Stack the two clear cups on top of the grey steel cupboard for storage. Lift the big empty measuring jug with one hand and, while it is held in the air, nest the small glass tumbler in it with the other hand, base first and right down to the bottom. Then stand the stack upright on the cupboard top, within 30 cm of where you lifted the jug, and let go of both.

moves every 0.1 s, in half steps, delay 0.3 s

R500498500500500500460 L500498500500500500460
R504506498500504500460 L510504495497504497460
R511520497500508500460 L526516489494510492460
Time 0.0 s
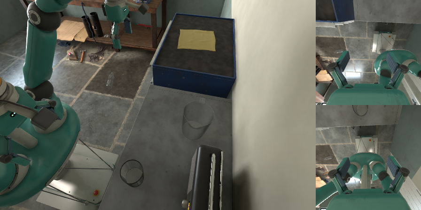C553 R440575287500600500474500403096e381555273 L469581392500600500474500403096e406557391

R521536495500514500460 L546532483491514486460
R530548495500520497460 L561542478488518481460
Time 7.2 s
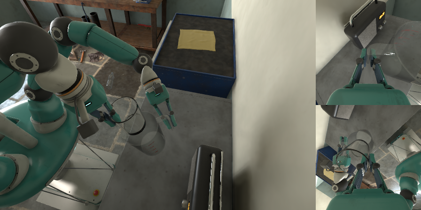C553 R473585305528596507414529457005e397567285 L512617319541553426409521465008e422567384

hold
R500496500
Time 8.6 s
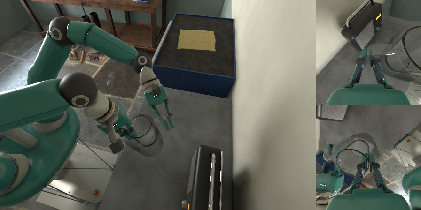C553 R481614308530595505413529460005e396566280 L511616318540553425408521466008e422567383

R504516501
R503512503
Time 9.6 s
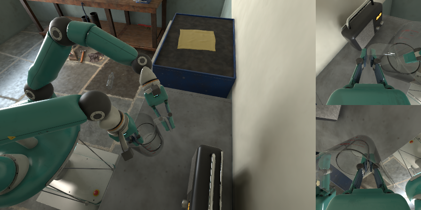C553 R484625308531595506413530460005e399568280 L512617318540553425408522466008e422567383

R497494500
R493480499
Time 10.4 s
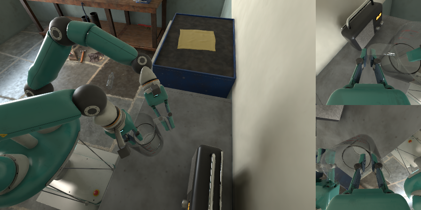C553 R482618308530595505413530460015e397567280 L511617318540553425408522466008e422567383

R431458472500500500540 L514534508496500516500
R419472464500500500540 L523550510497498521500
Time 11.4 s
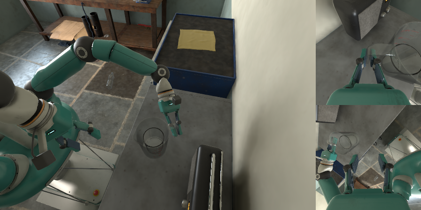C553 R453596295531595506414530460056e369550266 L520637322527559424406497465008e437584381

R497496500
hold
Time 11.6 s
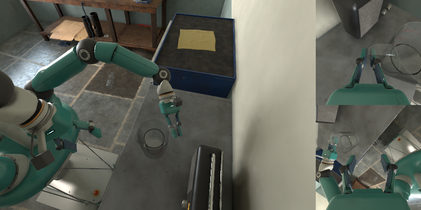C553 R453597296530595505413530460074e369550266 L521640322526559423406496465008e438585381

hold
L497496500500500500522
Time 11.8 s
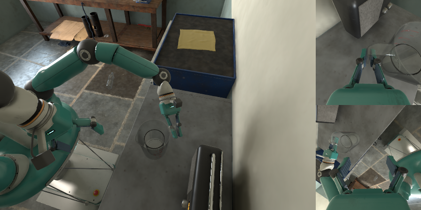C553 R453596295530595505413530460096e369550266 L521641322526559423406496465008e438586381

hold
hold
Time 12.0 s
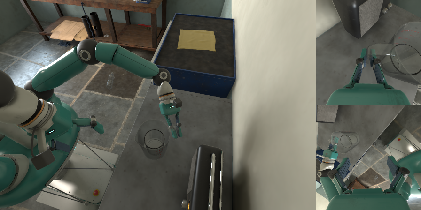C553 R453597296530595505413530460096e369550266 L521641322526559423406495465008e438586381

hold
hold
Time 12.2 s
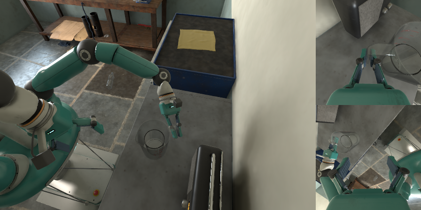C553 R453596296530595505413530460096e369550266 L520641322526559423406496465008e438586381

hold
L497496503
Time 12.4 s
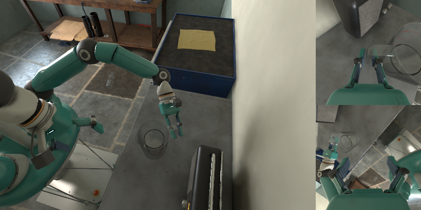C553 R453596296530595505413530460096e369550266 L520640322526558423406496465023e438586381

L495488514
L490478526
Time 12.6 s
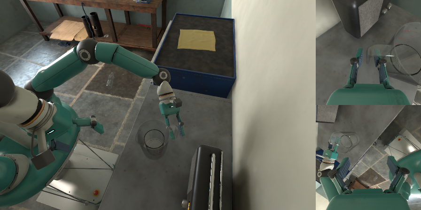C553 R453596296530595505413530460096e369550266 L520640322526559423406495465031e438586381

L486468539
L483458545
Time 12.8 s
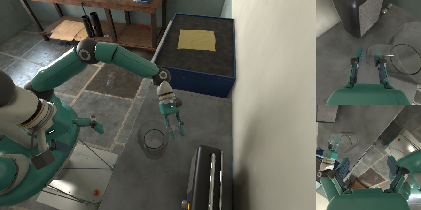C553 R453596296530595505413530460096e369550266 L520640323526559423406495465031e438586381

L483450547
L483444547500500500540
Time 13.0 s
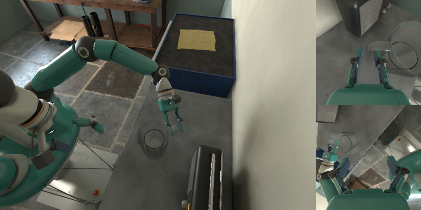C553 R453597296530595505413530460096e369550266 L519638326526559423406495465031e436584383

L482438549500500500540
L482436549501500501540
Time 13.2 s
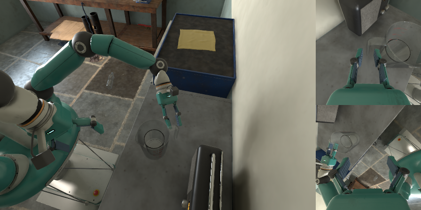C553 R453596296530595505413530460096e369550266 L517633331526559423406496465031e434581386

L485442543501502501540
L489454533500502500540
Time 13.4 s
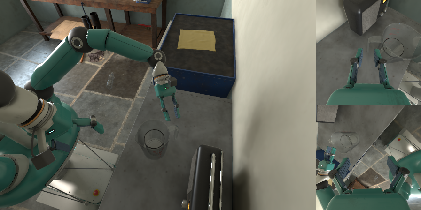C553 R453596296530595505413530460096e369550266 L515627337526558423406495465031e431578388

L495474517500500500540
L499490504500500500529
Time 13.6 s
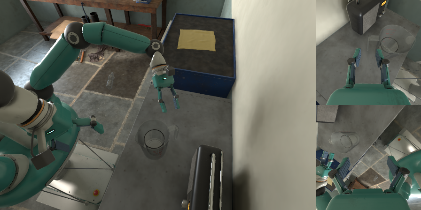C553 R453596296530595505413530460096e369550266 L514620342526559424407495465047e428575391

L499496499
hold
